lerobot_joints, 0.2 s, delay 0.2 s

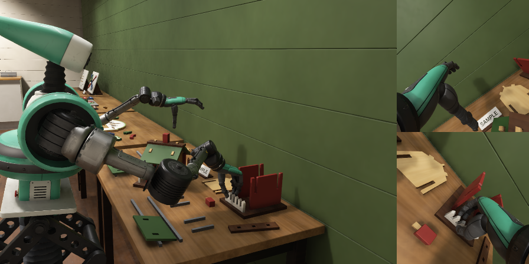R joints 66 21 -70 79 27 -66 46, 634 -49 57, 10 -12 -99, 98 18 8, 23, tips 15 28 124, 23 67 126, 6 66 125, -10 41 65, -22 40 59. L joints 36 53 -12 115 39 -57 25, 600 276 292, 54 -8 -84, -83 13 -55, 96, tips 15 29 113, 21 -122 113, 4 -123 114, -13 -123 110, -29 -120 90. Torso joints 259. Base. Camera -6 -1086 576, 42 88 -23, 90 -43 2
{"right_j1.pos": 66.4, "right_j2.pos": 21.3, "right_j3.pos": -69.9, "right_j4.pos": 78.5, "right_j5.pos": 26.9, "right_j6.pos": -66.4, "right_j7.pos": 46.0, "right_grip.pos": 24, "right_thumb_x.pos": 14.7, "right_thumb_y.pos": 27.9, "right_thumb_z.pos": 124.2, "right_index_x.pos": 23.5, "right_index_y.pos": 66.8, "right_index_z.pos": 125.7, "right_middle_x.pos": 5.8, "right_middle_y.pos": 65.8, "right_middle_z.pos": 125.3, "right_ring_x.pos": -10.1, "right_ring_y.pos": 40.8, "right_ring_z.pos": 65.3, "right_little_x.pos": -21.6, "right_little_y.pos": 39.7, "right_little_z.pos": 59.2, "left_j1.pos": 35.9, "left_j2.pos": 53.0, "left_j3.pos": -12.5, "left_j4.pos": 115.5, "left_j5.pos": 39.5, "left_j6.pos": -56.8, "left_j7.pos": 24.6, "left_grip.pos": 100, "left_thumb_x.pos": 15.2, "left_thumb_y.pos": 29.5, "left_thumb_z.pos": 112.7, "left_index_x.pos": 21.1, "left_index_y.pos": -122.4, "left_index_z.pos": 112.8, "left_middle_x.pos": 3.8, "left_middle_y.pos": -123.4, "left_middle_z.pos": 114.2, "left_ring_x.pos": -12.9, "left_ring_y.pos": -123.5, "left_ring_z.pos": 110.0, "left_little_x.pos": -29.0, "left_little_y.pos": -119.7, "left_little_z.pos": 89.8, "t1.pos": 259.4, "forward.pos": 0.0, "left.pos": 0.0, "turn_left.pos": 0.0}

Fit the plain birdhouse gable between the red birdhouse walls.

{"right_j1.pos": 69.3, "right_j2.pos": 28.7, "right_j3.pos": -64.6, "right_j4.pos": 89.4, "right_j5.pos": 31.1, "right_j6.pos": -72.4, "right_j7.pos": 43.3, "right_grip.pos": 25, "right_thumb_x.pos": 14.8, "right_thumb_y.pos": 28.0, "right_thumb_z.pos": 124.2, "right_index_x.pos": 23.5, "right_index_y.pos": 66.7, "right_index_z.pos": 125.7, "right_middle_x.pos": 5.8, "right_middle_y.pos": 66.4, "right_middle_z.pos": 125.3, "right_ring_x.pos": -10.1, "right_ring_y.pos": 39.8, "right_ring_z.pos": 66.0, "right_little_x.pos": -21.0, "right_little_y.pos": 38.6, "right_little_z.pos": 59.9, "left_j1.pos": 35.9, "left_j2.pos": 53.0, "left_j3.pos": -12.5, "left_j4.pos": 115.6, "left_j5.pos": 39.4, "left_j6.pos": -56.8, "left_j7.pos": 24.7, "left_grip.pos": 100, "left_thumb_x.pos": 15.5, "left_thumb_y.pos": 29.9, "left_thumb_z.pos": 112.6, "left_index_x.pos": 21.1, "left_index_y.pos": -122.4, "left_index_z.pos": 112.8, "left_middle_x.pos": 3.8, "left_middle_y.pos": -124.1, "left_middle_z.pos": 113.4, "left_ring_x.pos": -13.0, "left_ring_y.pos": -123.5, "left_ring_z.pos": 110.0, "left_little_x.pos": -28.9, "left_little_y.pos": -119.6, "left_little_z.pos": 90.1, "t1.pos": 259.4, "forward.pos": -0.1, "left.pos": 0.1, "turn_left.pos": 0.0}
